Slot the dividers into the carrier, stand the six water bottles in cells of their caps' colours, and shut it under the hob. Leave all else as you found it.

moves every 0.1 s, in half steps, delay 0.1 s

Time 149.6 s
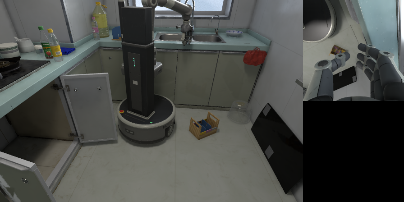C532 R577593685508599509557488581020t500477676i530520678m500520678r470520678e494507620

R433428570501490502500
R426430568500490503500
R422436566498492501500
R417438563500490500500
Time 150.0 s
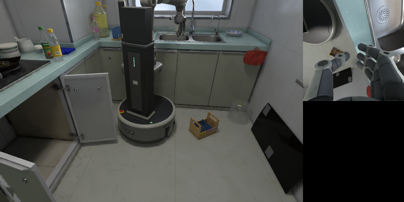C532 R562577701507599510551488585020t500477676i530520678m500520678r470520678e492507619

R413442558501490502500
R408446555500490503500
R404450553500490503500
R402454549501490502500
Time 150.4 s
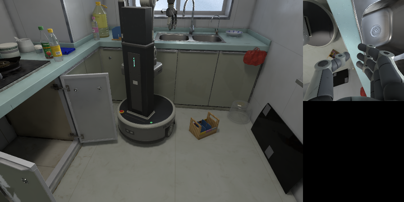C532 R541564713506599510545488589020t500477676i530520678m500520678r470520678e491507620

R399456546500488500500
R394462543498488501500
R393468541500490503500
R390470538501490502500
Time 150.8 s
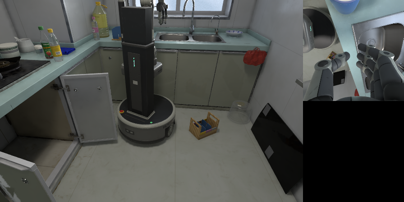C532 R518555723505599510537489592020t500477676i530520678m500520678r470520678e491507623

R388474535500488500500
R386482533500490503500
R386486533500492503500
R385488532501490502500
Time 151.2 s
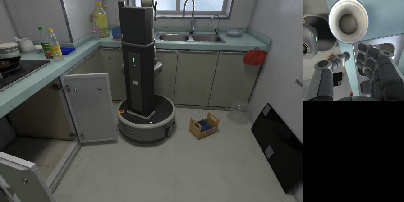C532 R495550730504599510531489595020t500477676i530520678m500520678r470520678e491507628

R384492530501490502500
R384496527501494502500
R383500526500494500500
R381504520498494501500
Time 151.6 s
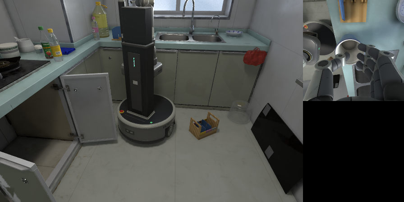C532 R466548737504599510524489596020t500477676i530520678m500520678r470520678e488509641

R380508516500494503500
R382510512501494502500
R382514509501494502500
R390522505
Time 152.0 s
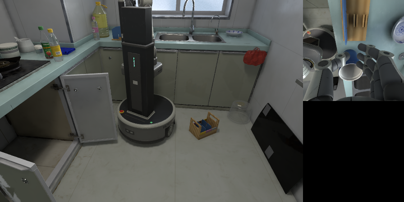C532 R442550740503599510521490597020t500477676i530520678m500520678r470520678e484511650

R403526500501496502500
R430528499
R459526499
R483516501
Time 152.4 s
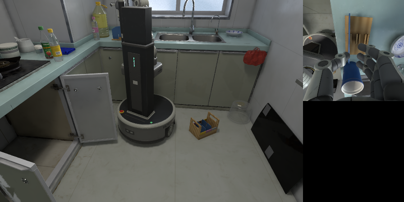C532 R420556741503599510518489598020t500477676i530520678m500520678r470520678e477515659

R494504499
R502500499
hold
R502502499
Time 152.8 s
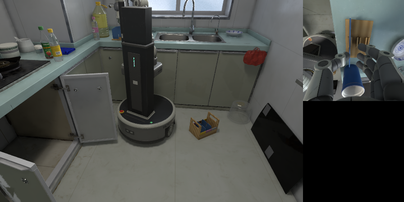C532 R419558741502599510518489598020t500477676i530520678m500520678r470520678e477515659

R499518493
R500536487498498501500
R501542489
R501538494
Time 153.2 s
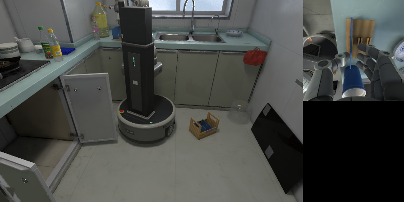C532 R418562739502599510517490598020t500477676i530520678m500520678r470520678e478514657

R499534496
R499530498
R500518500
hold
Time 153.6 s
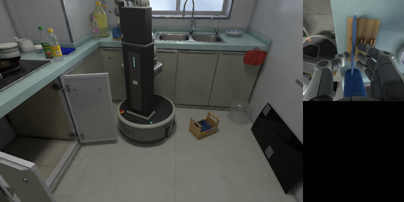C532 R418570738502600510517490598020t500477676i530520678m500520678r470520678e479513655

hold
Rt500504500i500496500m500495500r500495500
Rt500505500r500494500
Ri500495500m500495500r500494500
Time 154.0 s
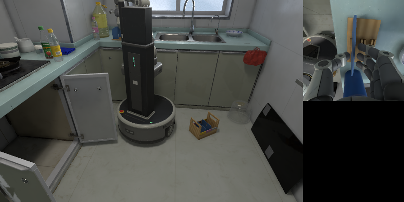C532 R418570738501600510517490598016t500479676i530519678m500518678r470518678e479513655

Rt500505500i500495500m500494500r500494500
Rt500505500i500495500m500495500r500494500
Rt500505500i500495500m500494500r500494500
Rt500505500i500495500m500494500r500494500
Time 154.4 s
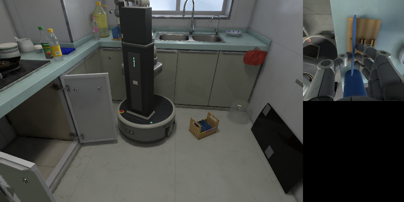C532 R418570738501600510517490598004t500484676i530513678m500512678r470511679e479513655

Rt500499500i500495500m500498500r500499499
Rt500501499i500499500m500498499r500497499
Rt500511495i500496498m500494497r500493497
Rt500521490i500492496m500490495r500489495
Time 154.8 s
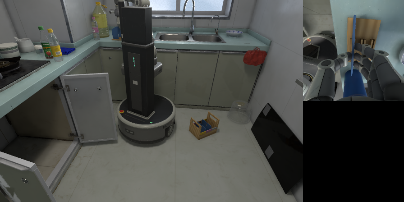C532 R418570738502600510517490598002t500484676i530510678m500510679r470509679e479513655

Rt500527487i500489495m500487494r500486494
R502496499t500525487i500489495
R502484499m500487494r500486494
R500468500
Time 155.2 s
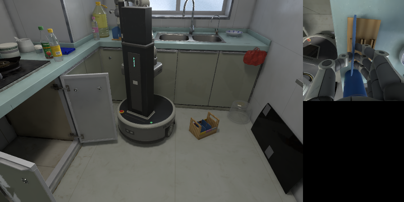C532 R419569738502600510517490598000t500487675i530510678m500509678r470509678e479513655

R500460500
R501460502
R509464518500502500500
R515470532500504500500
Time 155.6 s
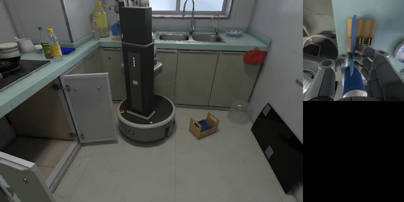C532 R419560740501599510518490598000t500487675i530510678m500509678r470508678e478514657

R511484524
hold
hold
Ri500488494
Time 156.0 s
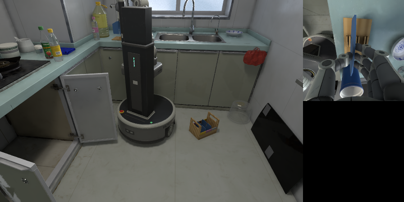C532 R421558743501600510519490598000t500487675i530510678m500509678r470508678e477515660

hold
R500498500
R499498498
hold
hold
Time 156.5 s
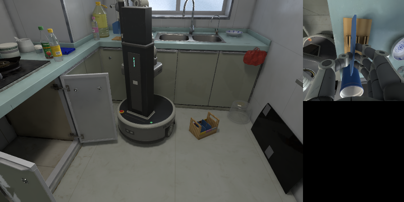C532 R420558743502600510519490598000t500487675i530510678m500509678r470509678e477515660

hold
R528494542502506499500
R557492582502512499500
R578498596500514500500
R588498586500516500500
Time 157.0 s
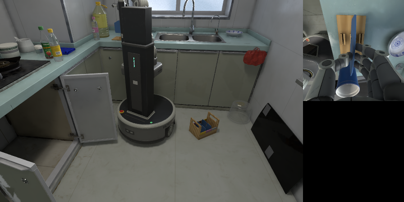C532 R429557755503599510524489596000t500487675i530510678m500509678r470509678e477519669

R600498572502516499500
R608500563502518499500
R616496544502520499500
R619494528502520499500
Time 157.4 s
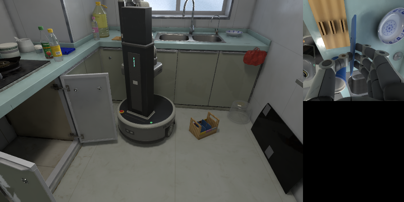C532 R448557769504599510535489593000t500487675i530510678m500509678r470509678e480523676

R621492509503522500500
R622490493500524500500
R621486473500524500500
R616486463502524499500
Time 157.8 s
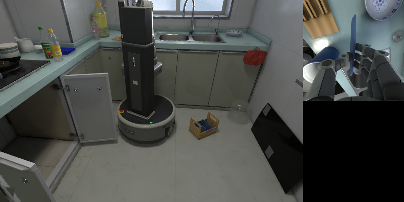C532 R475556772506599510551489585000t500487675i530510677m500509678r470509678e489521674

R612484448502526499500
R605484440499528498500
R602486432499528498500
R597486426499528498500
